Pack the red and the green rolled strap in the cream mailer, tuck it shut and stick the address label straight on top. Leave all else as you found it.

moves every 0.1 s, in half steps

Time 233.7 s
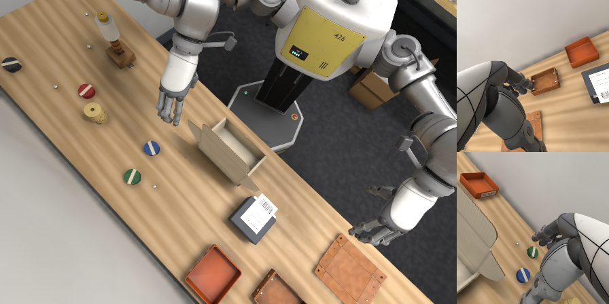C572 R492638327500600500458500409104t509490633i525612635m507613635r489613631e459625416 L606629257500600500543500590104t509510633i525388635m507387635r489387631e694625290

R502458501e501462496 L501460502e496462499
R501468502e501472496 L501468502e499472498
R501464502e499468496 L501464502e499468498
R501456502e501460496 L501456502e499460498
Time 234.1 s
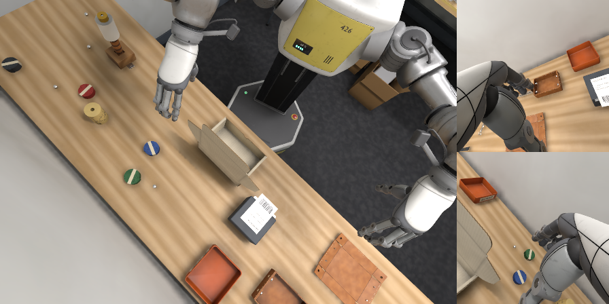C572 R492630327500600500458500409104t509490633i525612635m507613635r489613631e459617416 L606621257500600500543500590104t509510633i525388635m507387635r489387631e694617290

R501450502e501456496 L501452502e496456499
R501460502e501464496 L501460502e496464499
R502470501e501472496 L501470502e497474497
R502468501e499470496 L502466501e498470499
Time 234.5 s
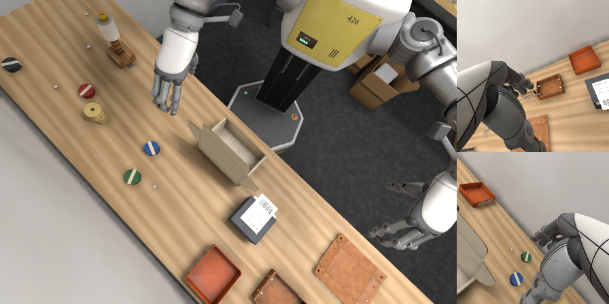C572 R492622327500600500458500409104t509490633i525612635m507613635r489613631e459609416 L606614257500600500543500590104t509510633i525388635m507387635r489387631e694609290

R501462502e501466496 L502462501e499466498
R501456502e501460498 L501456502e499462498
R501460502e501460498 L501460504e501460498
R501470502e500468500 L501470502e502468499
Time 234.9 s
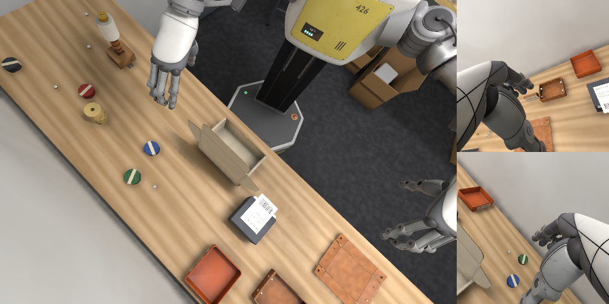C572 R492614327500600500458500409104t509490633i525612635m507613635r489613631e459600416 L606605257500600500543500590104t509510633i525388635m507387635r489387631e694600290

R501484502 L502486501
L502496501
hold
hold
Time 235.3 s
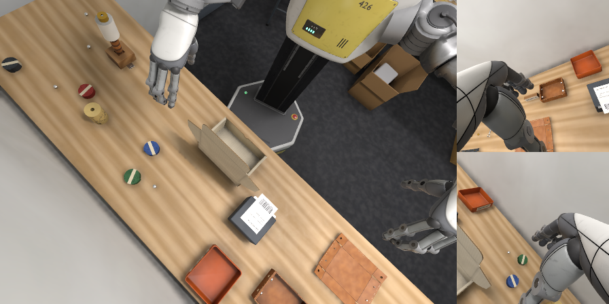C572 R492613327500600500458500409104t509490633i525612635m507613635r489613631e458598416 L606605256500600500543500590104t509510633i525388635m507387635r489387631e694598290

hold
hold
R503500503
R509504505500502494500
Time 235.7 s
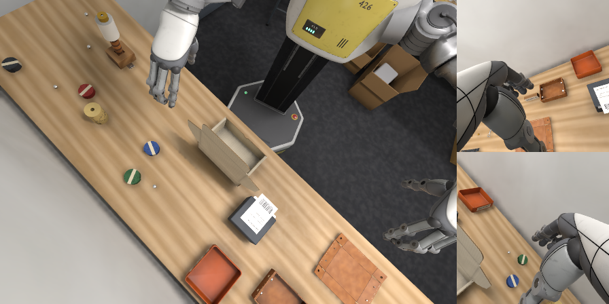C572 R492614327501600500457500410104t509490633i525612635m507613635r489613631e458598416 L606605257500600500543500590104t509510633i525388635m507387635r489387631e694598290

R517508507500504485500
R526514511502504478500
R536518514503506468500
R547522519503512459500
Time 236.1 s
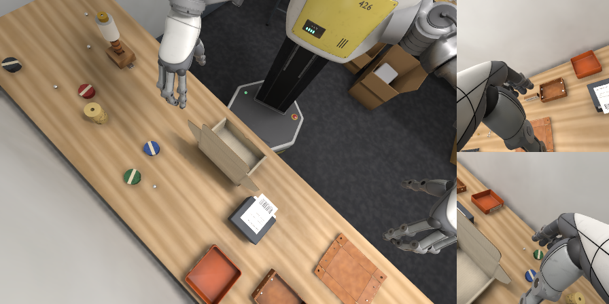C572 R499617329520598501454510412104t509490633i525612635m507613635r489613631e458602418 L606605257500600500543500590104t509510633i525388635m507387635r489387631e694598290

R553522525505516450500e498530516
R560518531510518441500e499532520
R565512536515522431500e499538525
R568504539521528425500
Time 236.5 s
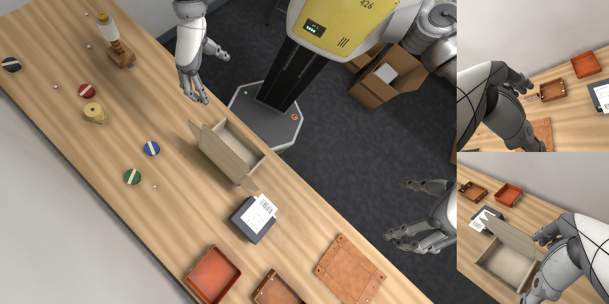C572 R513620336561580502452538421104t509490633i525612635m507613635r489613631e458608423 L606605257500600500543500590104t509510633i525388635m507387635r489387631e695598290

R567492543527532416500
R560478545535536410500
R550464545543540404500
R536452543553542398500
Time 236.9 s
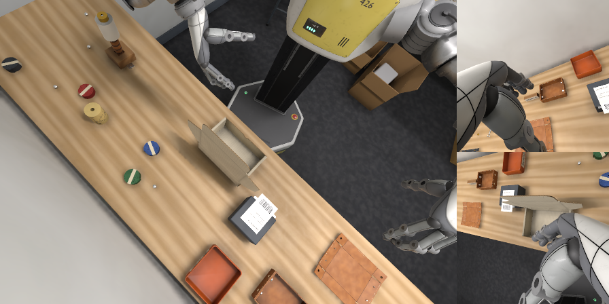C572 R527612345596526493474582449104t509490633i525612635m507613635r489613631e458619432 L606605257500600500543500590104t509510633i525388635m507387635r489387631e695598290

R518440540564542395500
R497432534573540392500
R474424520579538387500
R451416499585538380500
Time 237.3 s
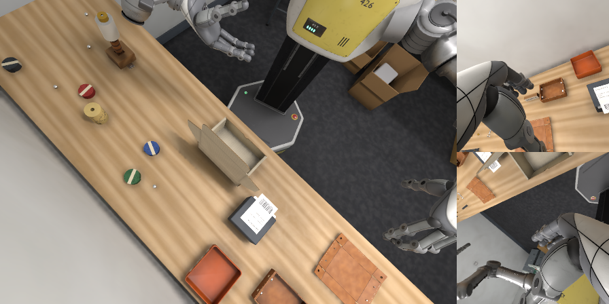C572 R524595348583462460541591498104t509490633i525612635m507613635r489613631e461628445 L606605257500600500543500590104t509510633i525388635m507387635r489387631e695598290

R427410470588538375500e510526538
R408412433584538374500e503512518
R400424404576538382500e497500489
R403442391566536396500e492488467
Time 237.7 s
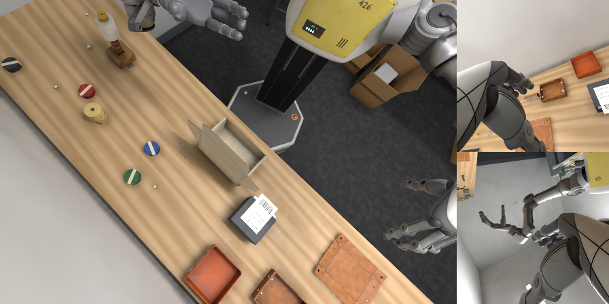C572 R502578331524452415597521515104t509490633i525612635m506613635r489613631e462630449 L606604257500600500543500590104t509510633i525388635m507387635r489387631e694598290

R408462390561536405500e490484460
R413482395560536411500e489478456
R418504405561534413500
R424522415561534415500
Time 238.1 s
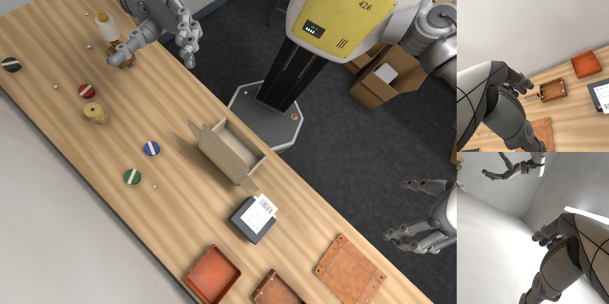C572 R482578308482494402589457487104t509490633i525612635m506613635r489613631e459625442 L606605257500600500543500590104t509510633i525388635m507387635r489387631e694598290

R431538427558536418500
R439552442557536422500
R450564457556536426500
R457570474554538430500
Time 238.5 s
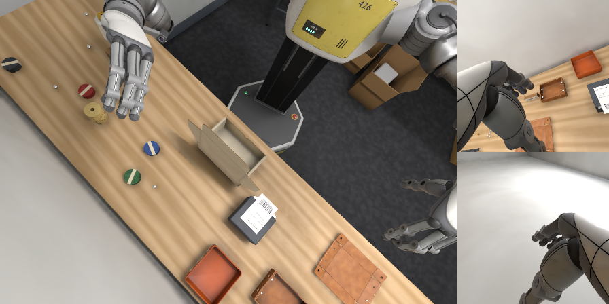C572 R468592297471547417547431445104t509490633i525612635m506613635r489613631e458618434 L606605257500600500543500590104t509510633i525388635m507387635r489387631e694598290

R466572489553540436500
R475570501549542441500
R482568512547540449500
R488564522545540456500e499472473
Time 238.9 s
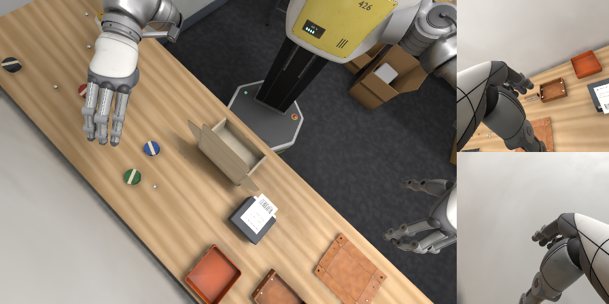C572 R463610299479583448499447415104t509490633i525612635m506613635r489613631e457612429 L606605257500600500543500590104t509510633i525388635m507387635r489387631e694598290

R492556529542538462500e499466475
R495548534538536469500e499470479
R498540537534534474500e499478479
R498532537531532479500e501482480
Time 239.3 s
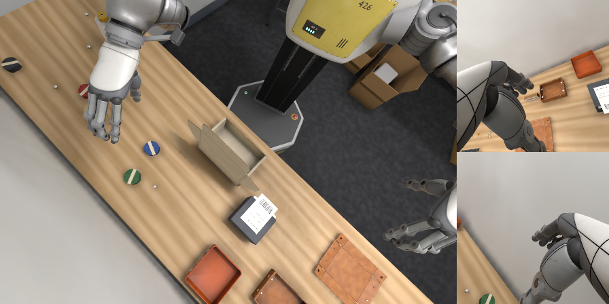C572 R462620307490597476467474409104t509490633i525612635m506613635r489613631e457606426 L606604257500600500543500590104t509510633i525388635m507387635r489387631e694598290

R501526535528528483500e500482484
R502520532522522487500e502482484
R503514528517518490500
R502508521514514494500
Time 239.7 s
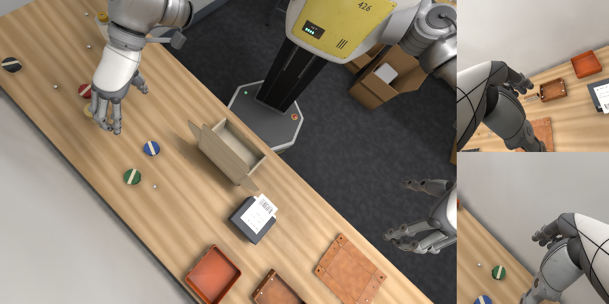C572 R463625314496600492451491413104t509490633i525612635m506613635r489613631e458602424 L606605257500600500543500590104t509510633i525388635m507387635r489387631e694598290

R502504515509510496500
hold
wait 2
R501498502
hold
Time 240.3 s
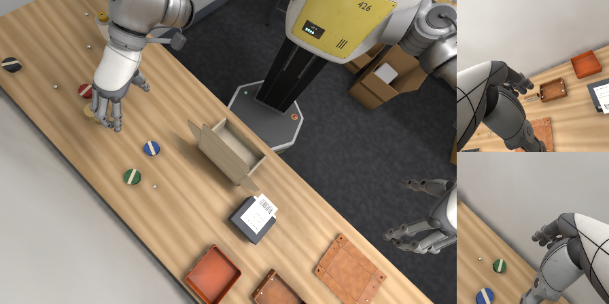C572 R463626315497600495448494415104t509490633i525612635m506613635r489613631e458602424 L606605257500600500543500590104t509510633i525388635m507387635r489387631e694598290

R503496505
hold
hold
hold
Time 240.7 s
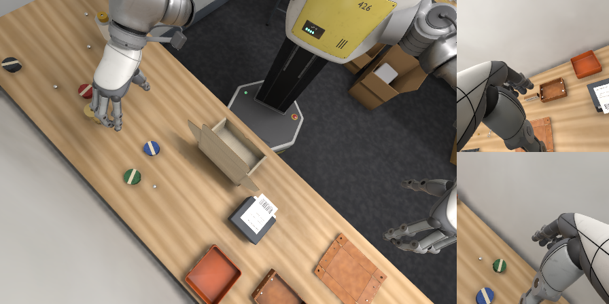C572 R463626315497600495448494415104t509490633i525612635m506613635r489613631e458601424 L606605257500600500543500590104t509510633i525388635m507387635r489387631e694598290

R496514493t500502501i500497501m500497500r500497500
R490534483t500505501m500498500r500496500
R483558472t500520504i499489503m500494501
R477574465t500501500i500499500m500498500
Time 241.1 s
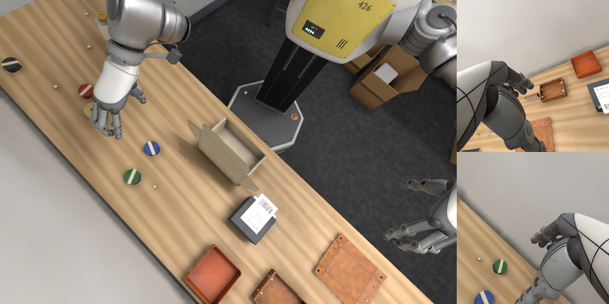C572 R460635311498600495448495415089t510501636i524605637m506608636r489609631e458605422 L606605257500600500543500590104t509510633i525388635m507387635r489387631e694598290

R474584460500500500500t499506501i500499500m500498500
R472588457t499515501i500495501m500496500
R472590457t499494498i500506498m500501500
R470592457t498497499i500507498m500499500
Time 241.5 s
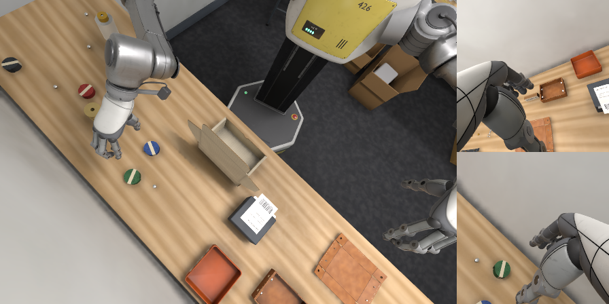C572 R454653301498600496448496415086t511503636i524602638m506607636r489609631e459616415 L606605257500600500543500590104t509510633i525388635m507387635r489387631e694598290

R471592455499500502500t498487497i501508497m500503499e516550457
R471592455e518546455
R473590455m500502500
R472586457
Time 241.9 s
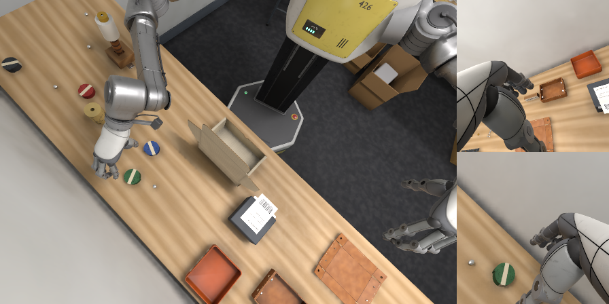C572 R447673291498600496448496415096t509494634i525604637m506609635r489609631e462626406 L606605257500600500543500590104t509510633i525388635m507387635r489387631e694598290

R477572465t500499500i500505498
R481560472i500505498
R488540482
R492524490
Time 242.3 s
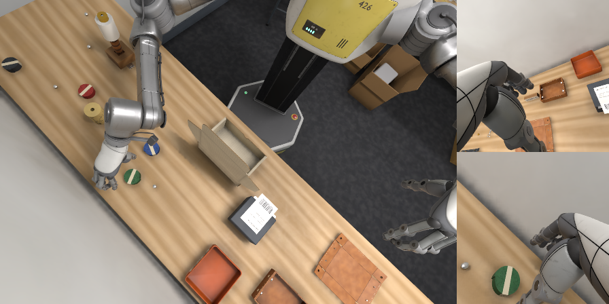C572 R443685286498600496448496415097t509493634i524604637m506609635r489609631e466633399 L606605256500600500543500590104t509510633i525388635m507387635r489387631e694598290

hold
R500500500
hold
hold
R503524503t500502500i500507498m500498500r500498500
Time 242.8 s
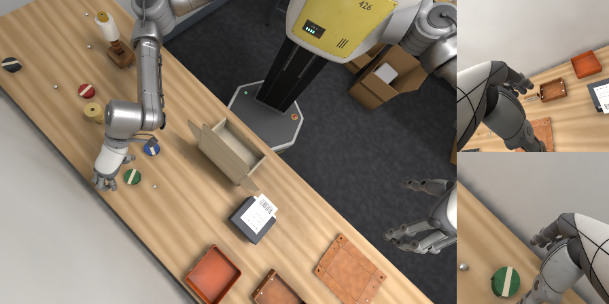C572 R443686285497600496448495415097t509493634i524604637m506609635r489609631e467634398 L606605257500600500543500590104t509510633i525388635m507387635r489387631e694598290

R507552504t501505500i500504498m500495500r500495500
R509568505t501508500i501499498m500492500r500492500
R509568505t502510500i501495499m500490500r500490500
R505556504t502510500i500495498m500490500r500489500
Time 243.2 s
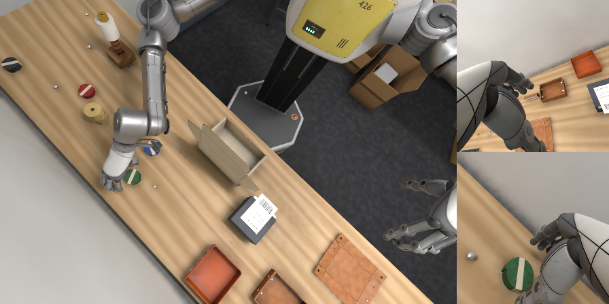C572 R444698286497600496448495415083t511502634i525602636m506601635r489601631e470641398 L606605256500600500543500590104t509510633i525388635m507387635r489387631e694598290

R503538503t502510500i500494499m500489500r500489500
R501518502t502510500i500492500m500489500r500490500e505504489
Rt502511500i500491500m500489500r500490500e503500490
Rt502511500i500490500m500490500r500490500
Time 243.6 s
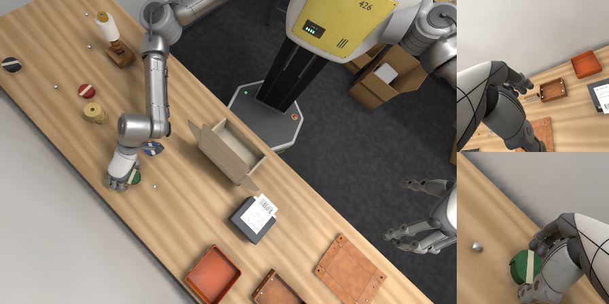C572 R444704286497600496448495415058t513515634i525593635m506586635r489587631e471643398 L606605257500600500543500590104t509510633i525388635m507387635r489387631e694598290

Ri500490500m500495500r500495500
Rt499497500i500489500m500500499r500496500
Rt500502500i499500500m500498499r500499500
R502494501t501510498i500499499m500496499
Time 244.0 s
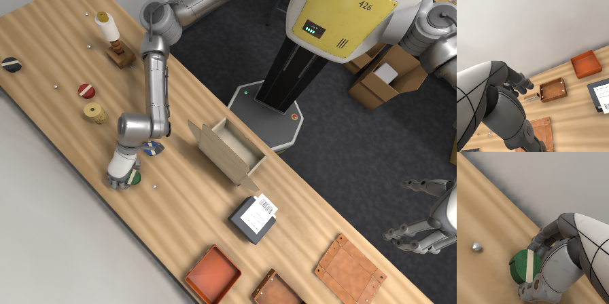C572 R444704286497600496448495415052t513516634i525584636m506583635r489580631e471643398 L606605257500600500543500590104t509510633i525388635m507387635r489387631e694598290

R501476502t502519497i500497499m500495499
R499452502t501517497i500494499m500494499
R499428502t501516497i499491499m500491498r500499500
R502412501t501516497r500498500
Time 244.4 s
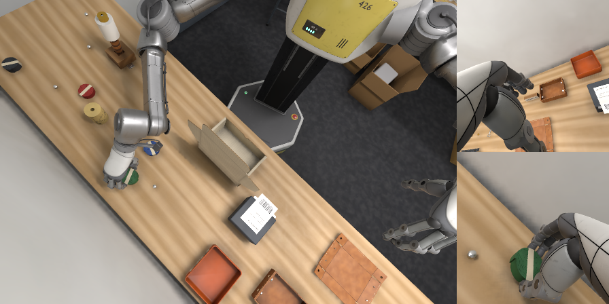C572 R444695286497600495448495415049t514520634i525586635m506584635r489580631e469639399 L606605257500600500543500590104t509510633i525388635m507387635r489387631e694598290

R501412502t501516497
R501420502t501516497e488456492
R501442502t501516497
R502460501t501516497
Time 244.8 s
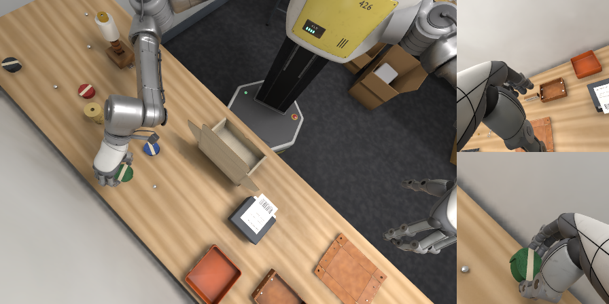C572 R444680286497600496448495415048t514520634i525585635m506584635r489578631e466631400 L606604257500600500543500590104t509510633i525388635m507387635r489387631e694598290

R499480502t501516497
Rt501516497
R501498502t501516497
Rt501516497
Rt501516497 B500500499
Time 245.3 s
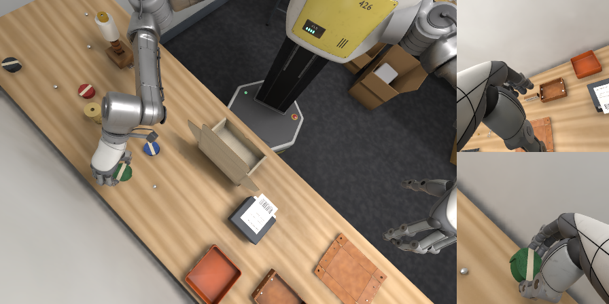C572 R444677286497600496448495415048t514520634i525585635m506584635r489578631e465630400 L606605257500600500543500590104t509510633i525388635m507387635r489387631e694598290

Rt500516497 B498503490
Rt500516497 B494509474
Rt500516497 B489516457
Rt500516497 B486520444
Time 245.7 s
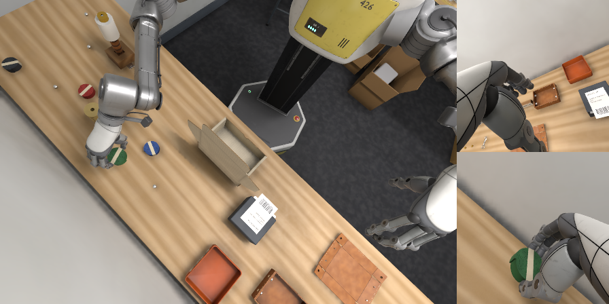C572 R438678303497600496441495420048t514520634i525585635m506584635r489578631e468630411 L596605259500600500551500586104t509510633i525388635m507387635r489387631e689598286

Rt500516497 B485523437
Rt500516497 B485523434
Rt500516497 B486522439
Rt500516497 B489518449
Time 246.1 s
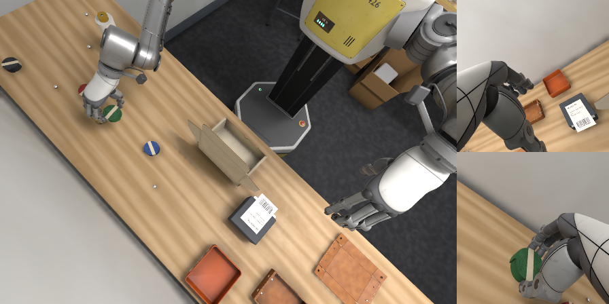C572 R430677339496600496427495432048t514520634i525585635m506584635r489578631e479630440 L578604267500600500566500575104t509510633i525388635m507387635r489387631e673598276

Rt500516497 B492512464
Rt500516497 B496506482
Rt500516497
Rt500516497
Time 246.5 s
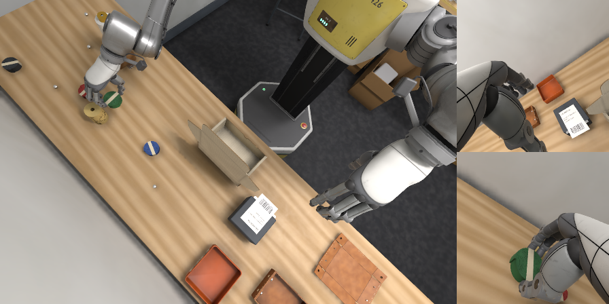C572 R429678348496600497424495436048t514520634i525585635m506584635r489578631e485630449 L573605269500600500569500572104t509510633i525388635m507387635r489387631e667598273

Rt500516497
Rt500516497
Rt500516497
Rt500516497
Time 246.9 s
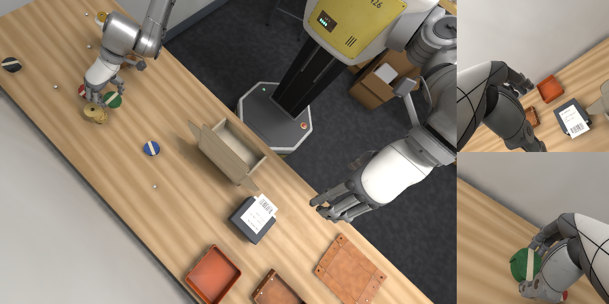C572 R429677348496600497424495436048t514520634i525585635m506584635r489578631e485630449 L573604269500600500569500572104t509510633i525388635m507387635r489387631e667598273

Rt500516497
Rt500516497m500491498
Rt500516497
Rt500516497
R512494503t500516497
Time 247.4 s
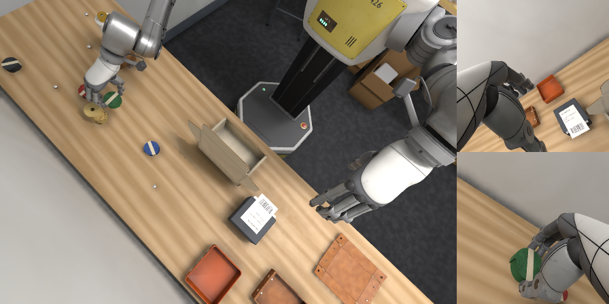C572 R429678348496600497424495435048t514520634i525585635m506584635r489578631e485630449 L573605269500600500569500572104t509510633i525388635m507387635r489387631e667598273

R532486505t500516497
R557476505500498500500t500516497
R579466505500496500500t500516497
R596460506500494500500t500516497
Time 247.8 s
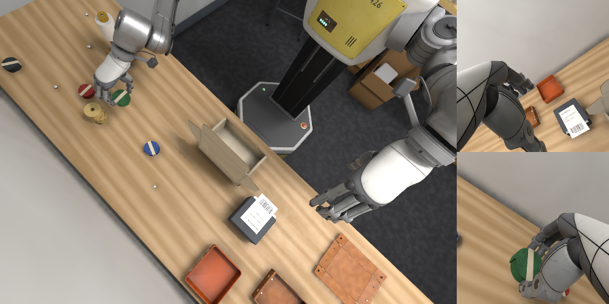C572 R439673349496600496424494435048t514520634i525585635m506583635r489578631e484629454 L573605269500600500569500572104t509510633i525388635m507387635r489387631e667598273

R605458502500494500500t500516497
R608456499501494498500t500516497
R609456495t500516497e497486497
R608456490501494498500t500516497
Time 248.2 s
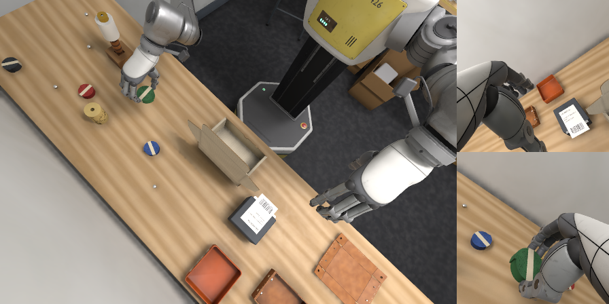C572 R461665348496600496427494432048t514520634i525585635m506583635r489578631e484627457 L573605269500600500569500572104t509510633i525388635m507387635r489387631e667598273

R608456486502494499500t500516497
R608456484502494499500t500516497
R609458480501494498500t499516497
R608460476501492498500t499516497
